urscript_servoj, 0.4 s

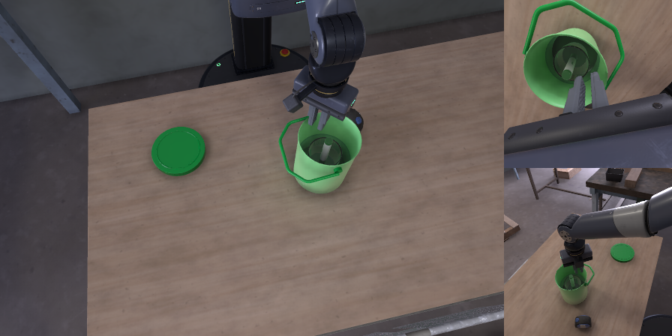R joints 1 52 64 0 64 45, 617 -4 197, -1 1 -100, -72 -69 0, 12. Torso joints 479. Camera 991 -203 807, -44 6 -90, 21 98 -3
servoj([0.0101, 0.9097, 1.1165, 0.0080, 1.1226, 0.7915])
rq_move(227)
set_torso([0.479])

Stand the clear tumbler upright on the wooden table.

servoj([0.0115, 0.9658, 1.1203, 0.0082, 1.0622, 0.7893])
